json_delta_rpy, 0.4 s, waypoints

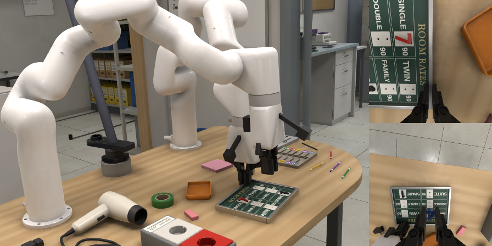R 562 -32 130, 6 0 -100, -2 -100 0, 16. L 446 66 37, 1 -10 -100, -100 2 -1, 6. Camera 937 -922 490, -55 79 -25, 83 56 -6

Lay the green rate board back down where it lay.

{"right": {"position": {"x": -16.1, "y": -14.8, "z": 8.0}, "rotation": {"roll": -0.5, "pitch": 0.5, "yaw": 1.0}, "grip": 0.00}, "left": {"position": {"x": 0.1, "y": 0.7, "z": -1.0}, "rotation": {"roll": 0.5, "pitch": 0.5, "yaw": 0.0}, "grip": 0.23}}
